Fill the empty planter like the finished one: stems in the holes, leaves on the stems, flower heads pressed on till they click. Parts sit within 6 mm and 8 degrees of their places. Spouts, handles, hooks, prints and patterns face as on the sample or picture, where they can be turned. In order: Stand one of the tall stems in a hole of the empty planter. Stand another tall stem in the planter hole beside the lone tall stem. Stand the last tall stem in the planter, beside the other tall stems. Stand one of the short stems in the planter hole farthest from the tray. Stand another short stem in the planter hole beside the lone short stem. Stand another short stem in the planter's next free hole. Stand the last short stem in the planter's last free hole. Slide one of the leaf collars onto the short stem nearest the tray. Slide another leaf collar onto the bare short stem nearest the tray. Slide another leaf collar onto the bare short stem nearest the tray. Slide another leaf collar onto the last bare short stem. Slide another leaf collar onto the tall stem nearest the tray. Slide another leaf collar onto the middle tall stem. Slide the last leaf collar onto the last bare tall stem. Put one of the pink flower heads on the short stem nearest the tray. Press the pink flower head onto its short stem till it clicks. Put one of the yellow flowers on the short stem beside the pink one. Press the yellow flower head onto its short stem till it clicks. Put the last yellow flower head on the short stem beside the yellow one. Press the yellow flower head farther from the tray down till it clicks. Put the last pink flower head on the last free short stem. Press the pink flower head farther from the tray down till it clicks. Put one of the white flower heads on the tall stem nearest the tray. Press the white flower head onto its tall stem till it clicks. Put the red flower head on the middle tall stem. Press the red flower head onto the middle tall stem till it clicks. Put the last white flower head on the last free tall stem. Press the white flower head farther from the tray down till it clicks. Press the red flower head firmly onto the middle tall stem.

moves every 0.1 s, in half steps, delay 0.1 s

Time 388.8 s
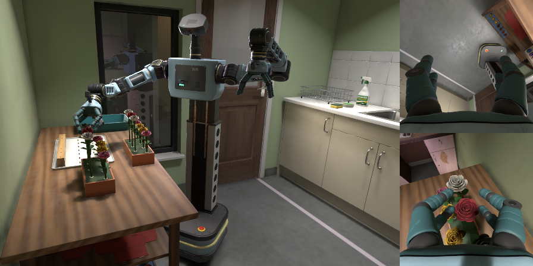C517 R389578523506556417400500493042t519471631i519529631m481531631r481469631e390554645 L563539533500600500409500542112t519566631i519434631m481434631r481566631e602518590

hold
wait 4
R496498506r500504499
R492498508
hold
hold
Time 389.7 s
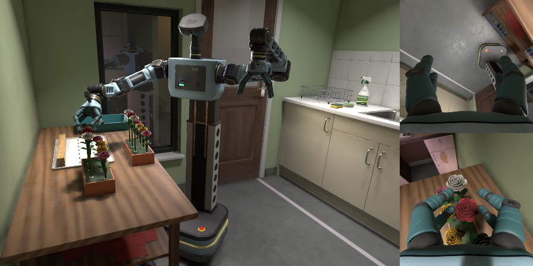C517 R388578523506556417400500493041t519471631i519528631m481530631r481470631e390554646 L563539533500600500409500542112t519566631i519434631m481434631r481566631e602518590

Rm500497499
R498498502
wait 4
Rt500499500i500501500m500498500r500502500
Rt500497500i500503500m500501500r500499500
Rt500496500i500505500m500502500r500497500
Rm500502500
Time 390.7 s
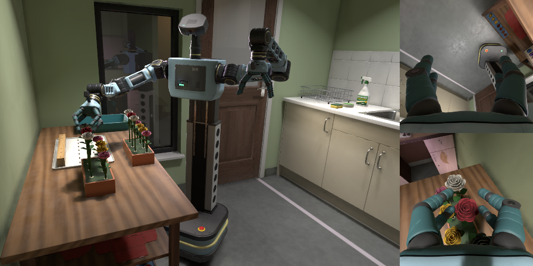C517 R388578523506556417400500493042t519470631i519529631m481531631r481469631e390554646 L563539533500600500409500542112t519566631i519434631m481434631r481566631e602518590

hold
hold
hold
R500484504
R500468504e494482496
R500456504
